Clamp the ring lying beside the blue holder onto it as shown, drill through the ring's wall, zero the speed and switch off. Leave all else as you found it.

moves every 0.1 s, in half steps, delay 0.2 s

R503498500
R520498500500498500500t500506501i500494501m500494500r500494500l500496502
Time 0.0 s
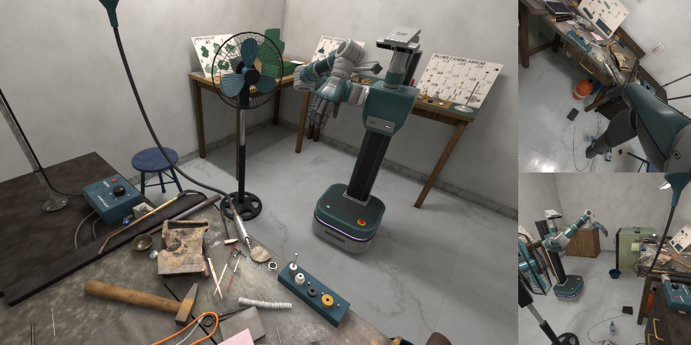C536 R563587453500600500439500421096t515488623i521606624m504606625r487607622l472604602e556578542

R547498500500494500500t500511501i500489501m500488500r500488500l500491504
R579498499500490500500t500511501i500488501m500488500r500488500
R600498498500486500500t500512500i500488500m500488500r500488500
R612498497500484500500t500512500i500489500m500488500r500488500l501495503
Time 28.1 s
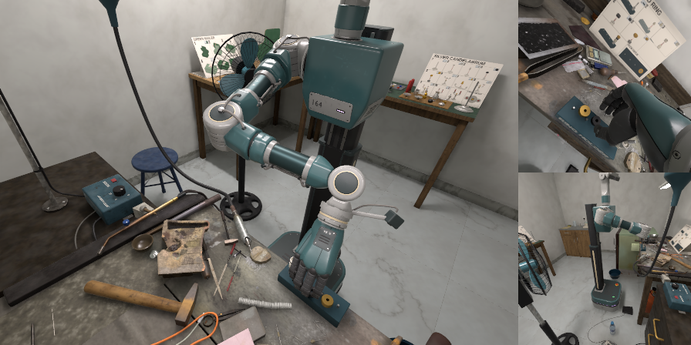C536 R535628326500600500446500416030t515525624i521569625m504569626r487570622l473572610e482573397

R501514502
hold
hold
R501500502t500503500i500499500m500496499r500497500l500498500
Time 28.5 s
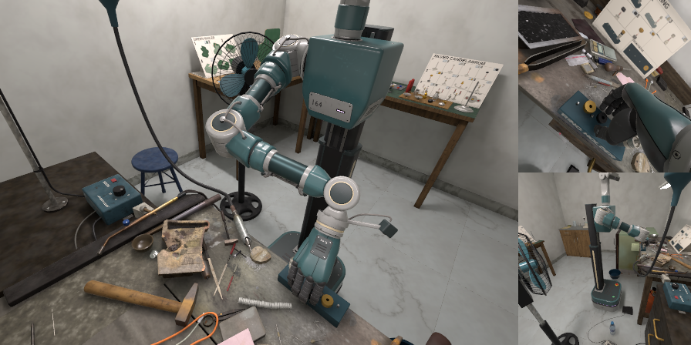C536 R535634326500600500447500415030t515525624i521569625m504569626r487570622l473572610e483578400

Rt500505500i500497500m500494499r500495500l500496500
Rr500495500l500496500
Rt500504500i500497500m500495500r500495500l500495500
Rt500504500i500497500r500496500l500495500
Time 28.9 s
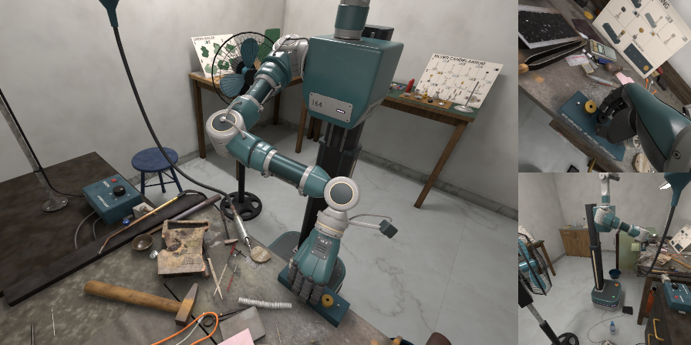C536 R535634326500600500447500415023t515528624i521567625m504564625r487566622l473569610e483578400

Ri500497500
Rt500499500i500497500m501500500
Rt500501500i500501501m500499500r500498500l500499500
Rt500505499i499500500m500498500r500496500l500497500
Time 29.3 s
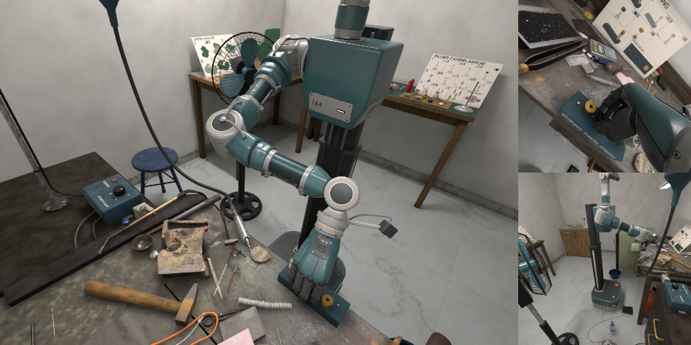C536 R535634326500600500447500415017t515531625i521564625m504562625r487562622l473563610e483578400

Rt500510497i499498499m500497499
Rt500510497i500496499
Rt500509497i500496499m500495498r500499500l500498500
Rt500505499i500497499r500499500
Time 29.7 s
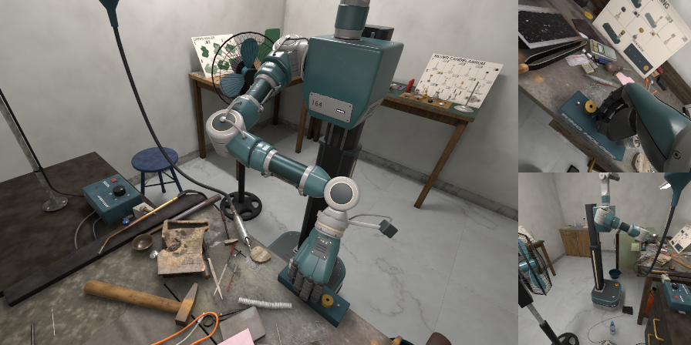C536 R535634326500600500447500415015t516533624i521564625m504562626r487558622l473561610e483578400

hold
hold
R501486502m501496499
R501468502
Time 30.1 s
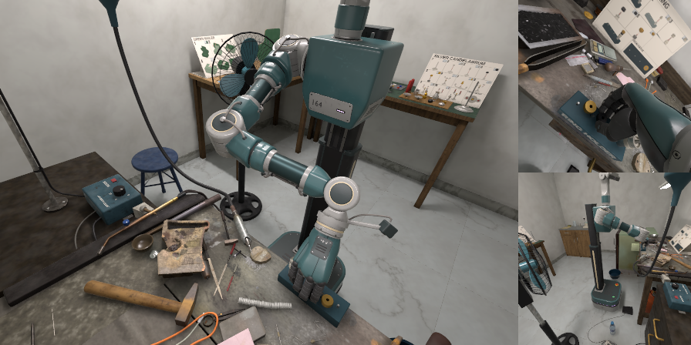C536 R535634326500600500447500415015t516532624i521563625m503561625r487557622l473559610e483578400

R500444500
R500428500
R498418504e487466492
R492422513500498500500e478470501
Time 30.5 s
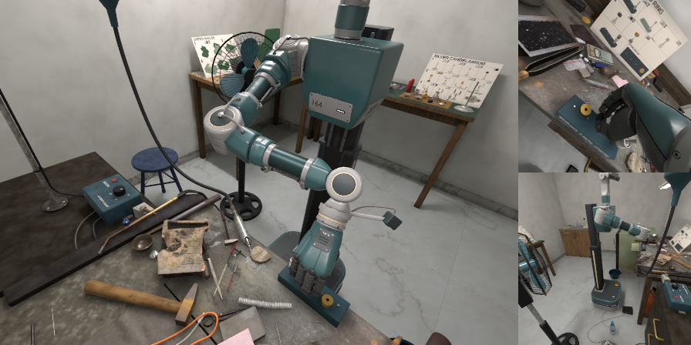C536 R535626326500600500447500415015t516532624i521563625m504561626r487557622l473559610e482576399

R475452536500494500500e459482523
R460484557500490500500e442496546
R457502559500490500500t499508498m500496498
R467504549500492500500t499506499i500499500
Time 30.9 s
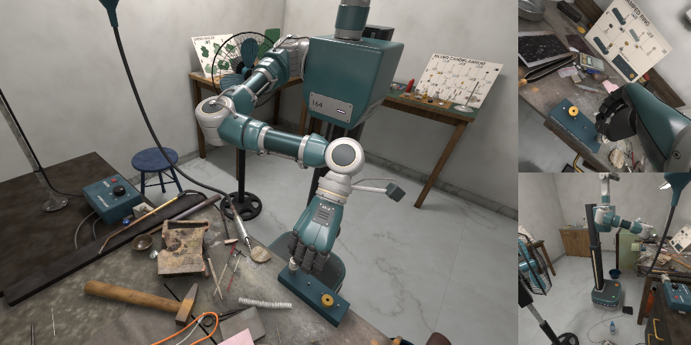C536 R532614331500600500449500414015t516532624i521563625m504561626r487557622l473559610e477570399

R483502528
hold
Rt499505499
Rt499504499i500499500m500497499
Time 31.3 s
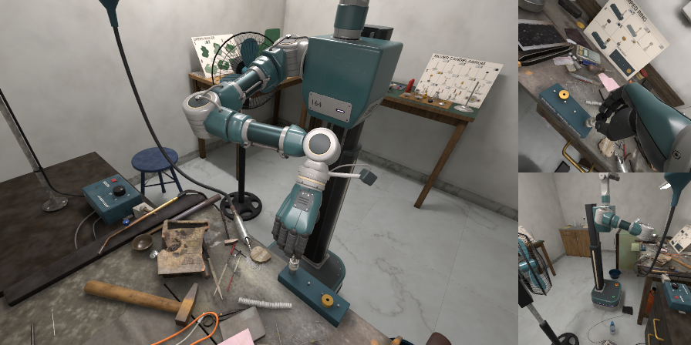C536 R525614339500600499453499411015t516532625i521563625m504561626r487557622l473559610e468570408

hold
R501504502501500502500
R500512500504500505500
R500518500502500506500t500503499
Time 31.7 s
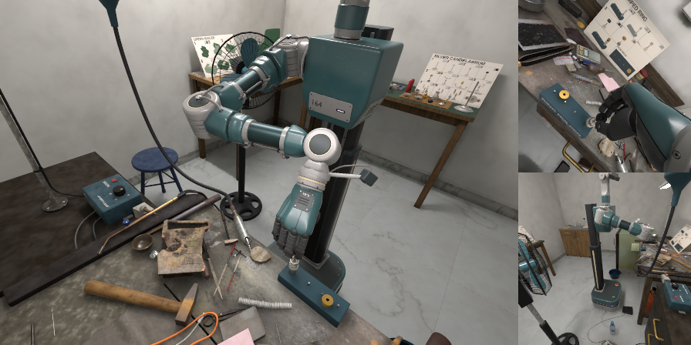C536 R525614339500600500453500412016t515532625i521564625m503562626r487557622l473559610e468570408

R502524499
R503528500t499502499i500500499
R503528500t499503499
R504522502t500504499
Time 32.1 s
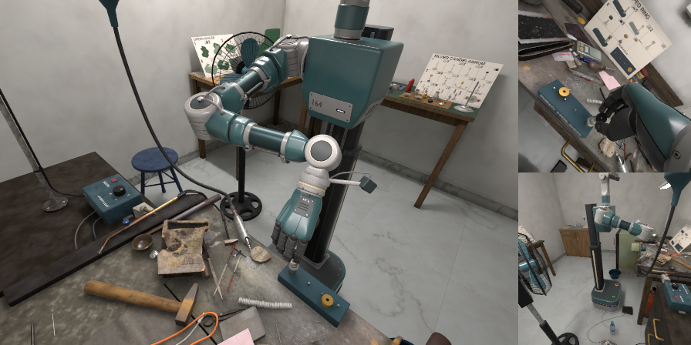C536 R525618339497600501453499412016t515532625i521563625m503561626r487557622l473559610e469570407

R503512500t500506498i500498500
Rt500503499i500499500m500498499
Rt500499500i500499500m500499500
R501500502500498500500t500498500i500501500m500501500r500501500l500501500
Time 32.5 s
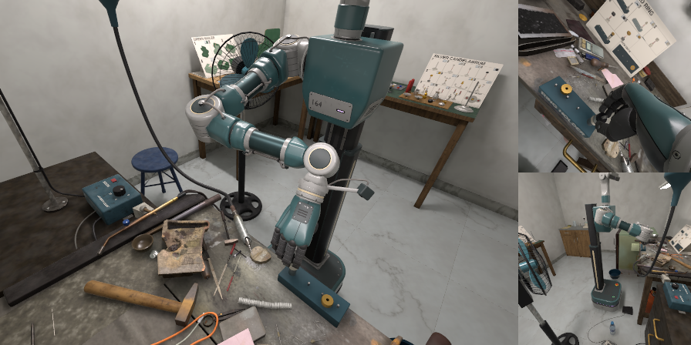C536 R525622339497600501453499412016t515532624i521563625m503561626r487557622l473559610e469572408

Rt500498500i500502500m500502500r500502500l500502500
Rt500498500i500504500m500503500r500503500l500503500
Rt500497500i500504500m500503500r500504500l500504500
R503498500t500494500i500506500m500507500r500509500l500510500
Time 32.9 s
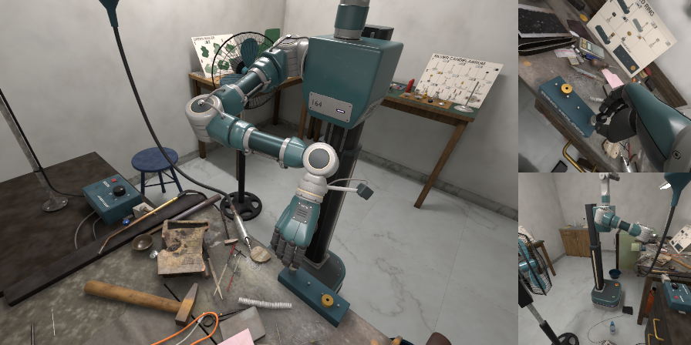C536 R525622339497600501454499411019t515530624i521565625m503563626r487558622l472560610e469572408

Ri500503500r500509500l500510500
Rt500497500i500501501m501503500r500507500
R503486500
R502460499
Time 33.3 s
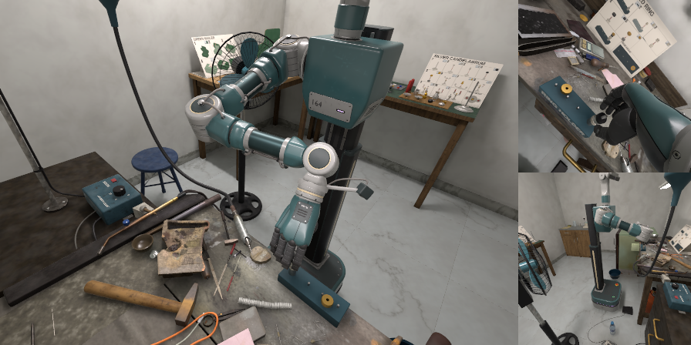C536 R525622339497600501454499411031t515524624i521570625m503570626r487568622l472571610e469572408

R517450482t500499500i500501500m500502500r500502500l500502500e512482479
R544464455500496497500e539490459
R570486430500492497500e563496444
R581496418500490497500e575494440
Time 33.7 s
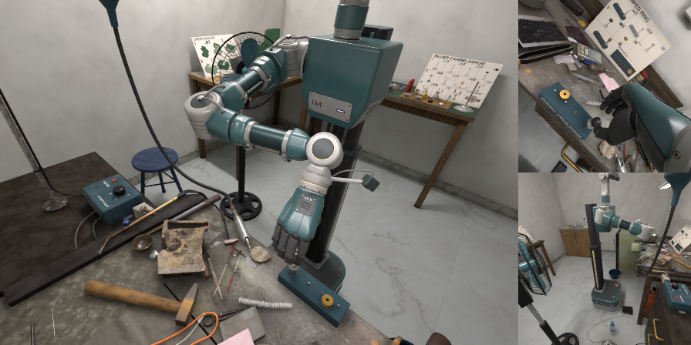C536 R527615337498600500454499411032t515524624i521570626m504570626r487570622l472573610e469570406

R570512430499492498500
R545536457
R521556482
R506560495
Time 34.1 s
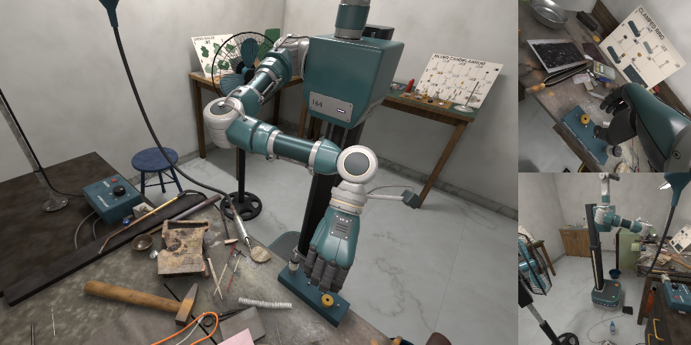C536 R542617321499600501460501408033t515523624i521571626m504571626r487571622l472574610e485569394

R501546502499498498500
hold
hold
R501500502
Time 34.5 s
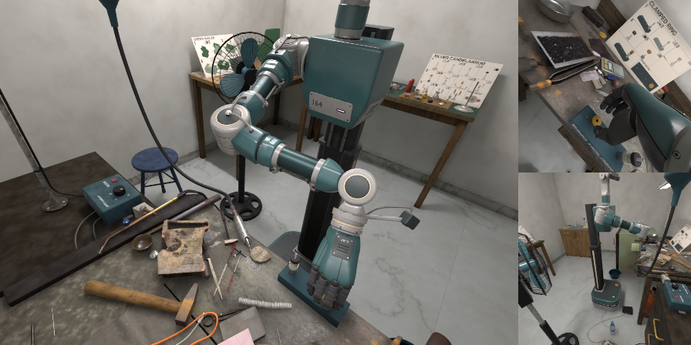C536 R542626320500600501460501408033t515523624i521571626m504571626r487571622l472574610e486573395

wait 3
R500516503
R498532501497502500500
R498538501e504526509
R500528503
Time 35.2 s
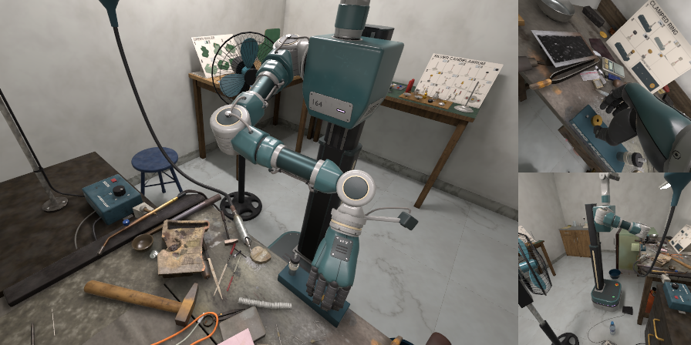C536 R542627320500600501460501408033t515523624i521571626m504571626r487571622l472574610e486574395

hold
R501504502
hold
Rt500505500i500494500m500494500r500495500l500496500
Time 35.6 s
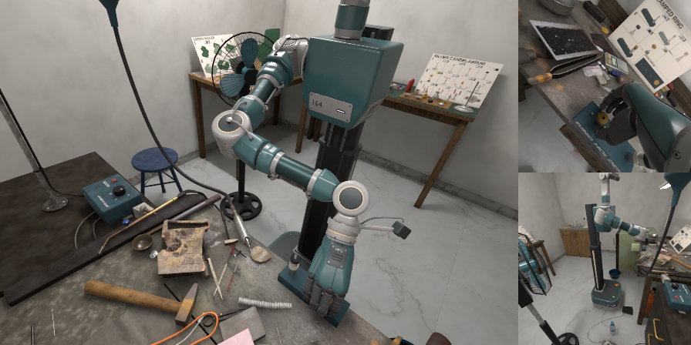C536 R542633321500600499460500408033t515523624i521571626m504571626r487571622l472574610e487577396

hold
Ri500494500m500494499r500495500l500496500
Rt500504500i500495500m500495499r500495500l500495500
Rl500495500
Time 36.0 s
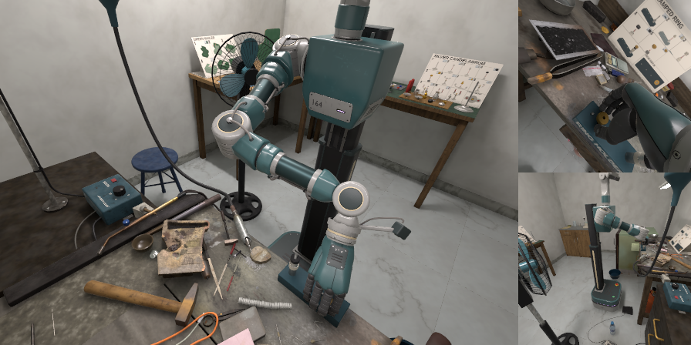C536 R542633321500600499460500409026t515526624i521566626m504567626r487568622l472571610e487577396

Rt499500500i500499500m500499500r500496500l500494500
Rt500506498i500497498r500495500l500494499
Rt501511497i499494498m500498499
Rt501514496i499493498m500496498
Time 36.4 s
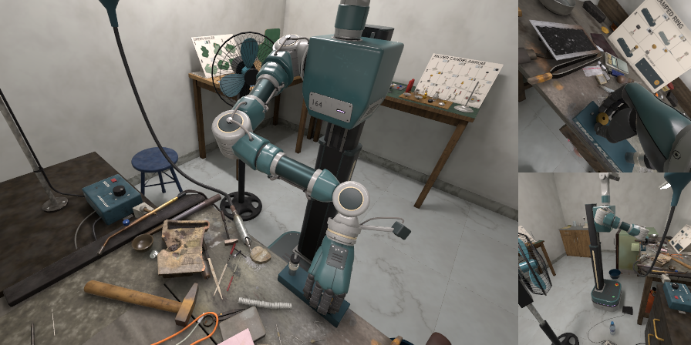C536 R542633320500600499460500409021t515528625i521563626m504564625r487563622l472565610e487577396

Rt501510497i500494498
Rt500507498i500494498r500499500l500499500
hold
Ri499495499
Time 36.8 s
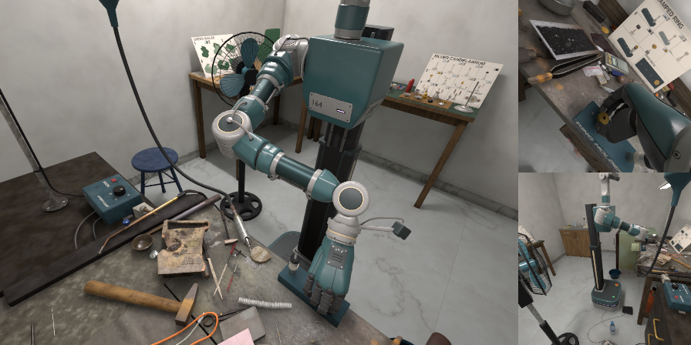C536 R542633321500600499460500408019t515530624i521563625m504565625r487559622l472561609e487577396

Rt501508498
hold
R501496502
R501484502
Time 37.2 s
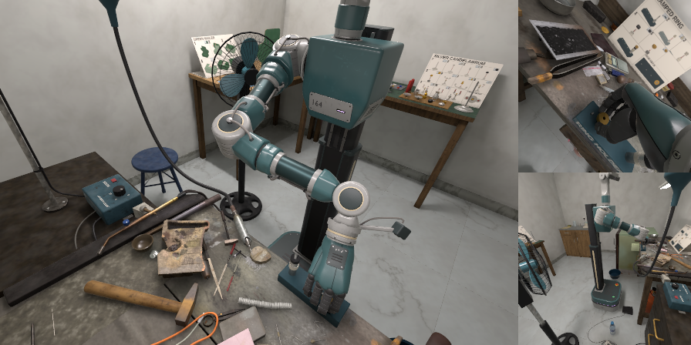C536 R542633321500600499460500408019t515530624i521562625m504564625r487558622l472560609e487577396

R500466500
R500440500
R498420501500498500500
R494416509501492502500e478462497
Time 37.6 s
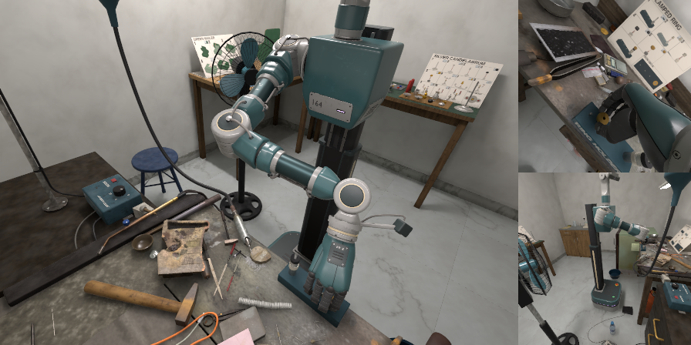C536 R542630321500600500460500409019t515530624i521562625m504564625r487558622l472560609e486576396

R484428519501482502500
R465458541500464500500
R448486558500446500500
R440502570502438499500t500510497i500494498
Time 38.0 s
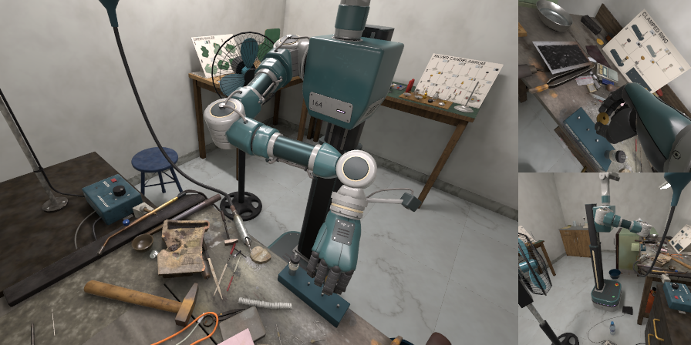C536 R541615322500600500465500406019t515530624i521562625m504564625r487558622l472560609e482569396

R444504566502440499500t500511497i500493498e411492591
R458504554499452498500t500512497m501495499e434492576
R473502537499464498500e456492555
R486500518500480500500t500510498
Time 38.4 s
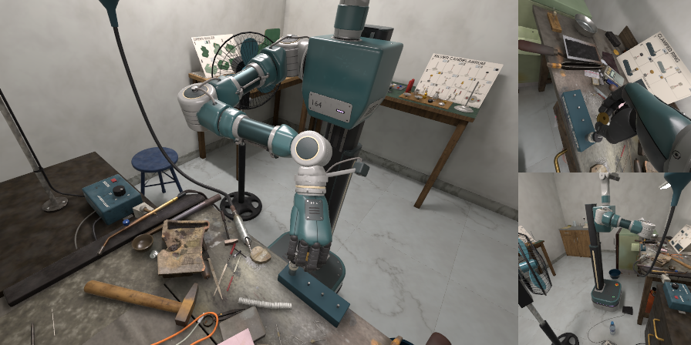C536 R529613334500600500503500400019t515530624i521562625m504564625r487558622l472560609e463565411

Rt500508498i500495498m500495498
Ri500495499
Rt501508498i499496499m500496498
Ri499496499
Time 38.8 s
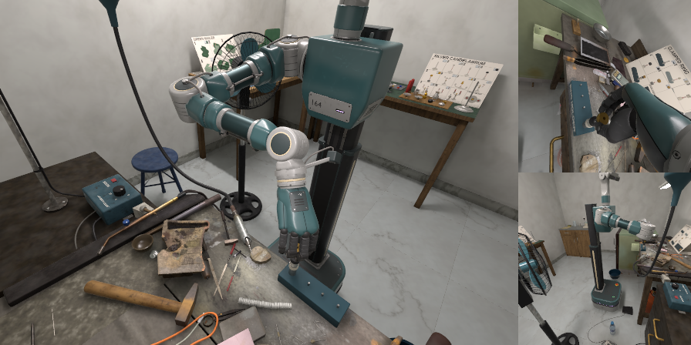C536 R525614339500600499520499402019t515530624i521562625m504564626r487558622l472560609e457564418

R504504502
R507510502498500504500
R507514502498500507500
R506512501
